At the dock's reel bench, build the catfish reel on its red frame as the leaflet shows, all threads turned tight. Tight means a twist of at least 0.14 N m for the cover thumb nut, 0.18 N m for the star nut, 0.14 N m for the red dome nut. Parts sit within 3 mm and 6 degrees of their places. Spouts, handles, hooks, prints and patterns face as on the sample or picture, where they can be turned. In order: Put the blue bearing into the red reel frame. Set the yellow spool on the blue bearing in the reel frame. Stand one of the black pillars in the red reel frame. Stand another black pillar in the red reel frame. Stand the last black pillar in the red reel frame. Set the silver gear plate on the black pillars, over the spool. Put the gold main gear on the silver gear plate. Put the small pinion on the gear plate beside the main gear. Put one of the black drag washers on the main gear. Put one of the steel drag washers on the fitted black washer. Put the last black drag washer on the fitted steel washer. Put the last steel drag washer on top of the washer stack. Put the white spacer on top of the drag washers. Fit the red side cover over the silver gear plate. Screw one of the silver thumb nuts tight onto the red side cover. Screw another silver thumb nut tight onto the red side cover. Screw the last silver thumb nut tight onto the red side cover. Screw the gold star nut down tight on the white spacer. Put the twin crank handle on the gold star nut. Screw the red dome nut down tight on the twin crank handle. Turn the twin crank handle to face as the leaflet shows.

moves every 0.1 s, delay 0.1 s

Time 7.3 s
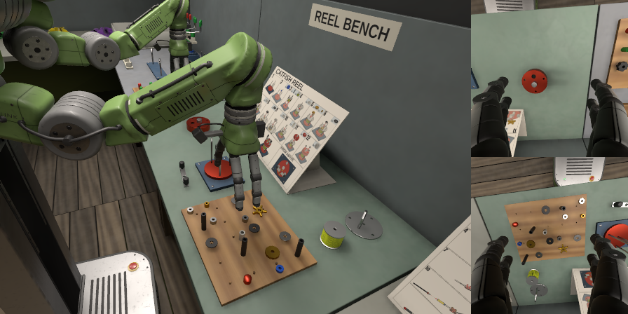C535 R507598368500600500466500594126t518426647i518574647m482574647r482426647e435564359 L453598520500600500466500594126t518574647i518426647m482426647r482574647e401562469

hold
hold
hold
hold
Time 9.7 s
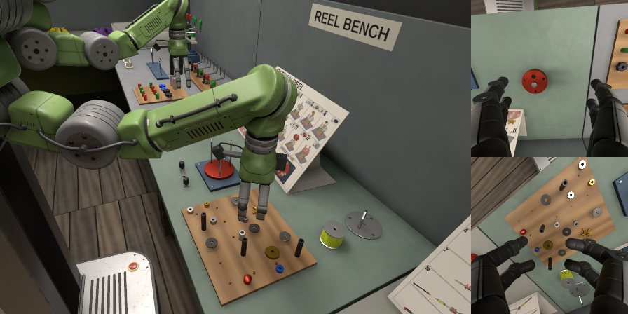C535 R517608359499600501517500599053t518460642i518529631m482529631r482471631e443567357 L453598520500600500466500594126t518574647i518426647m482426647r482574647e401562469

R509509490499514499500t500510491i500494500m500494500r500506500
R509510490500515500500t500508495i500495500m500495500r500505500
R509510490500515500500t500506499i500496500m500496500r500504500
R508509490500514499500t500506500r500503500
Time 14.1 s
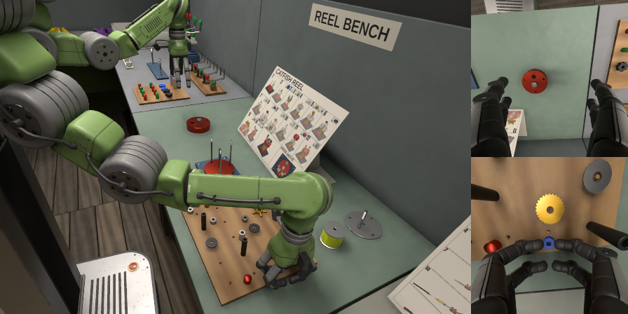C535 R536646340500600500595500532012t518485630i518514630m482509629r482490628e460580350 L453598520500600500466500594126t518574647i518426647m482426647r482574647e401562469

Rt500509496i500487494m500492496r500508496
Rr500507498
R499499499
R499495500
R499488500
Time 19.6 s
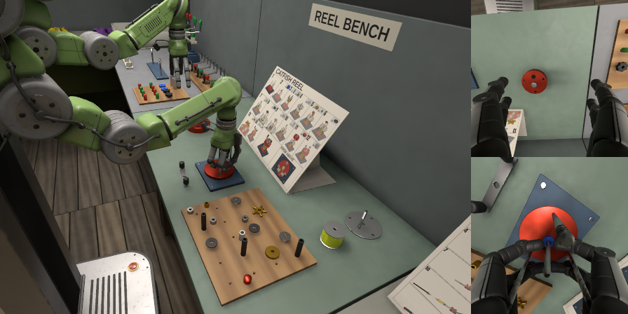C535 R500638432500600500553500585011t518486630i518513630m482507628r482493627e442583381 L452598520500600500466500594126t518574647i518426647m482426647r482574647e401562469

Rt500497500i500503500m500502500r500498500
R499499499t500495500i500505500m500505500r500495500
Rt500494500i500506500m500510501r500490502
Rt500497500i500504500m500510502r500490502
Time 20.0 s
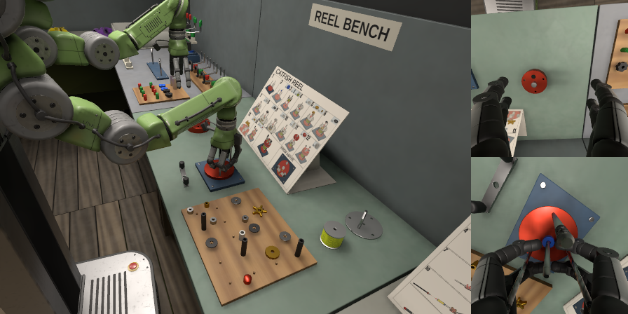C535 R500638432500600500553500585019t518481630i518517630m482510628r482490627e442583381 L453598520500600500466500594126t518574647i518426647m482426647r482574647e401562469

Rr500492502
Rt500501500m500504502r500496502
hold
Rr500499501
R499495499
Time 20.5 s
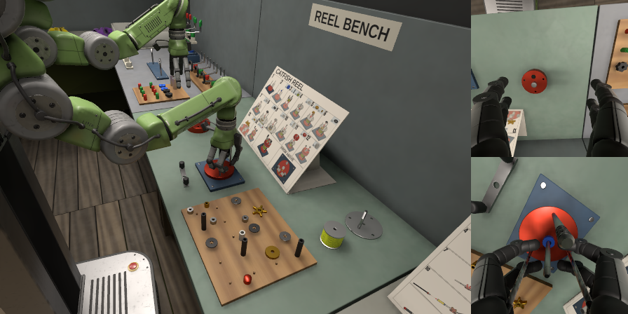C535 R500638432500600500553500585024t518480630i518520630m482519630r482481630e442583381 L452598520500600500466500594126t518574647i518426647m482426647r482574647e401562469

R499490499
R498487499
R499486499
R499490499
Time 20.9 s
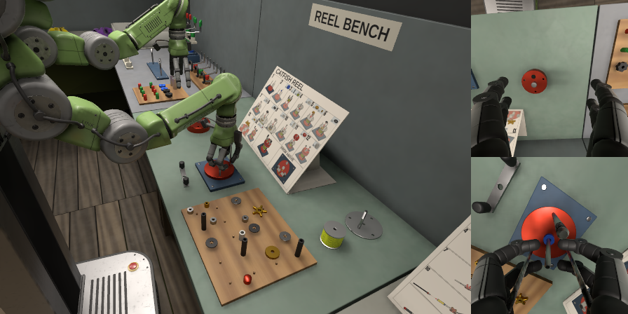C535 R500635432500600500553500585023t518480630i518520630m482519631r482480631e442582381 L453598520500600500466500594126t518574647i518426647m482426647r482574647e401562469

hold
hold
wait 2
Rt500499501i500502501m500502501r500498501
Rt500490509i500510509m500511509r500490509
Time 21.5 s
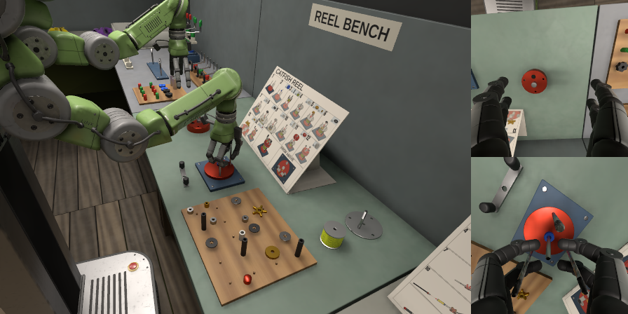C535 R500632432500600500553500585023t518480630i518520630m482519631r482480631e442582381 L453598520500600500466500594126t518574647i518426647m482426647r482574647e401562469

Rt500474516i500529517m500529517r500471517
Rt500456515i500544515m500544515r500456515
Rt500461508i500539508m500539508r500461508
Rt500477501i500524501m500525500r500475500
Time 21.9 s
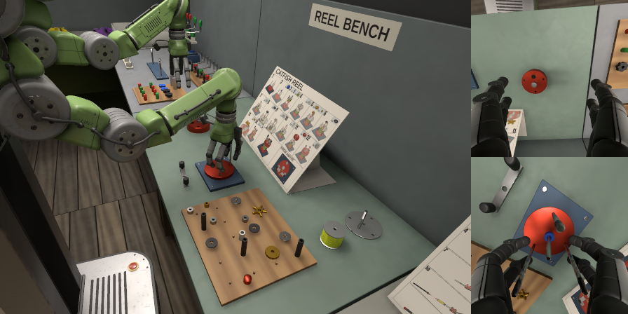C535 R500632432500600500553500585075t518455647i518546647m482546647r482454647e442582381 L452598520500600500466500594126t518574647i518426647m482426647r482574647e401562469

Rt500487498i500514498m500513498r500487498
hold
Ri500504499m500504499r500496499
hold
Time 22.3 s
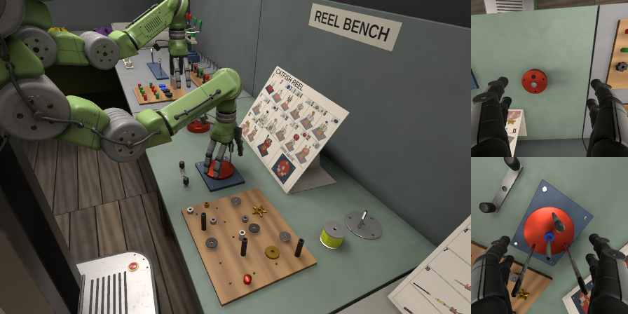C535 R500632432500600500553500585126t518427647i518573647m482572647r482428647e442582381 L453598520500600500466500594126t518574647i518426647m482426647r482574647e401562469

Rt500502500i500499500m500499500r500501500
Rt500516505i500486504m500486504r500514504
Rt500521506
Rt500521506i500486504m500486504r500514504
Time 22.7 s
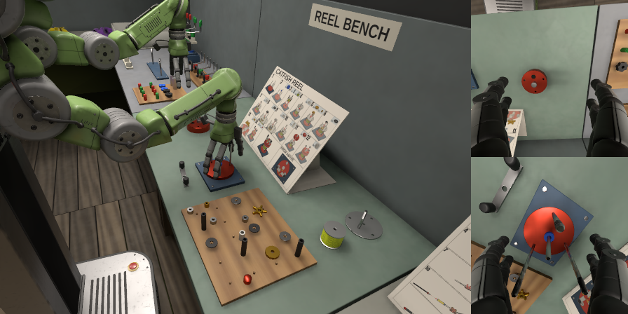C535 R500632432500600500553500585124t518430648i518571648m482571648r482430648e442582381 L453598520500600500466500594126t518574647i518426647m482426647r482574647e401562469

Rt500521504i500486503m500486503r500514503
Rt500519502i500486502m500486502r500514502
Ri500486502m500486502r500514502
Rt500509499i500486501m500486501r500514501
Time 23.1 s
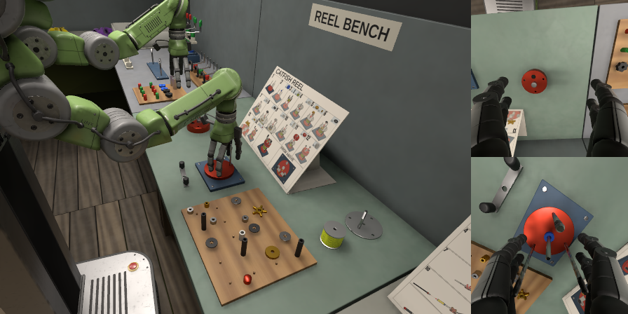C535 R500632432500600500553500585078t518458654i518553652m482552652r482448652e442582381 L453598520500600500466500594126t518574647i518426647m482426647r482574647e401562469

Rt500507498i500486500m500486500r500514500
Rt500507498i500486500m500486500r500514500
Rt500509497i500486499m500486499r500514499
Rt500510497i500488499m500489499r500511499
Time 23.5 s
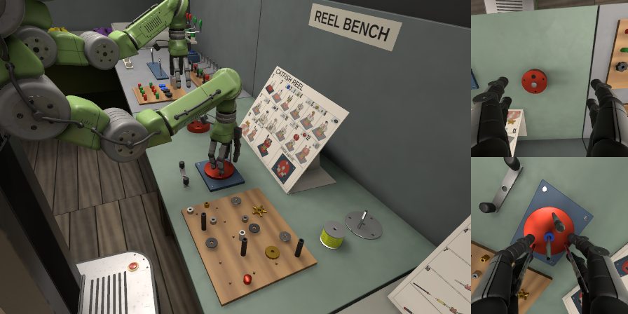C535 R500632432500600500553500585051t518469653i518536653m482536653r482464653e442582381 L453598520500600500466500594126t518574647i518426647m482426647r482574647e401562469

Rt500509496i500492498m500492498r500508498
R500500499t500513495i500483494m500483494r500517494
R500502498t500510497
R499504498r500511496
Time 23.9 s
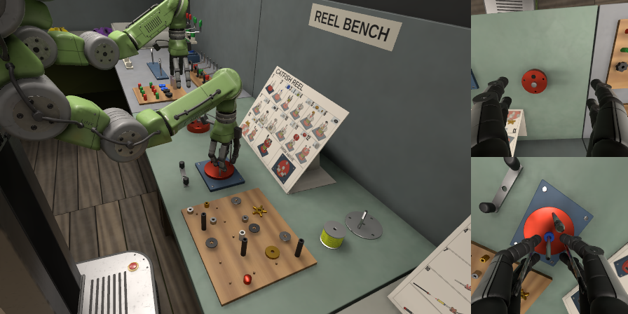C535 R500632432500600500553500585024t518482648i518522650m482522650r482478650e442582381 L453598520500600500466500594126t518574647i518426647m482426647r482574647e401562469

R499504499
R499504499
R499506499
R499508499t500501500
